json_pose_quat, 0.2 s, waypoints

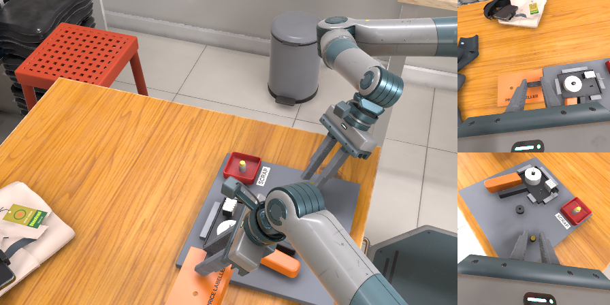R 433 186 56, 36 42 -83, 76 -65 0, 28. L 546 508 134, 57 4 -82, 6 -100 0, 35. Camera 283 1009 1006, 27 -63 -72, -93 -38 -2
{"right": {"position": [0.433, 0.186, 0.056], "rotation": [0.121, -0.869, -0.401, -0.264], "gripper": 0.028}, "left": {"position": [0.546, 0.508, 0.134], "rotation": [0.011, -0.953, -0.030, -0.302], "gripper": 0.035}}

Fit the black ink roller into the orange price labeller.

{"right": {"position": [0.433, 0.186, 0.054], "rotation": [0.121, -0.869, -0.402, -0.264]}, "left": {"position": [0.545, 0.508, 0.134], "rotation": [0.012, -0.953, -0.029, -0.303], "gripper": 0.024}}
